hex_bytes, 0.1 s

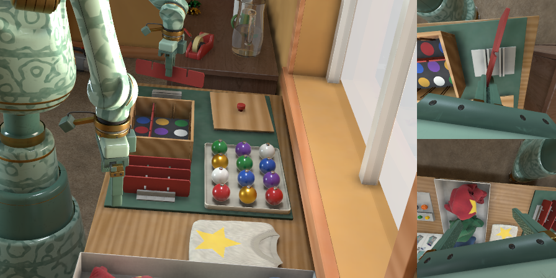R -128 747 1060, 0 100 0, -29 0 96, 110. L -46 876 1883, -1 100 1, 30 -1 95, 3. Base. Camera 1768, 5 51 86, 100 -9 0

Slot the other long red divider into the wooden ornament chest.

80080080080080080000076270A7FF8117F19B5FEF800800800
